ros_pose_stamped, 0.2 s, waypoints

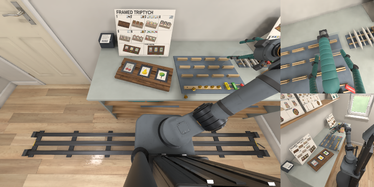R 558 -471 136, 74 1 -67, 34 -86 36, 105. Base. Camera 4 170 564, 47 1 -89, 3 -100 0
pose: {position: {x: 0.5583, y: -0.4711, z: 0.1357}, orientation: {x: 0.882, y: 0.240, z: 0.394, w: 0.100}}
gripper: {position: 0.1049}
base: {forward: 0.0000, left: 0.0000, turn_left: 0.000}

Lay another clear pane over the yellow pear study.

pose: {position: {x: 0.5558, y: -0.4202, z: 0.1407}, orientation: {x: 0.903, y: 0.230, z: 0.351, w: 0.087}}
gripper: {position: 0.1020}
base: {forward: 0.0000, left: 0.0002, turn_left: 0.000}
